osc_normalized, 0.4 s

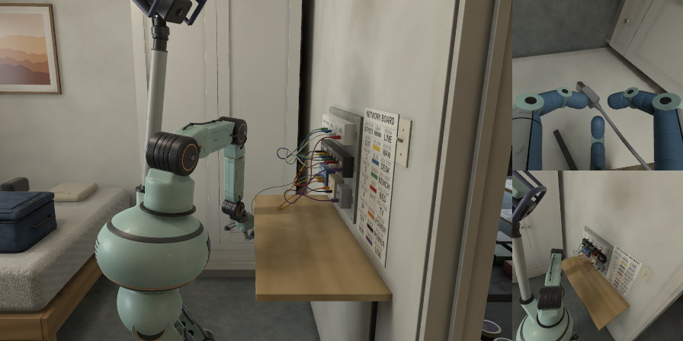R 379 499 650, 52 53 -67, 39 56 73, 28, tips 0 -22 133, 19 11 133, -19 11 133. Base. Camera -119 -1138 1344, 29 93 -23, 96 -30 1

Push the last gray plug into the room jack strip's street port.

[0.000, 0.000, 0.000, 0.000, 0.000, 0.000, 0.71, 0.000, 0.000, 0.000, -0.032, -0.019, 0.013, 0.031, -0.019, 0.013, 0.000, 0.000, 0.000]
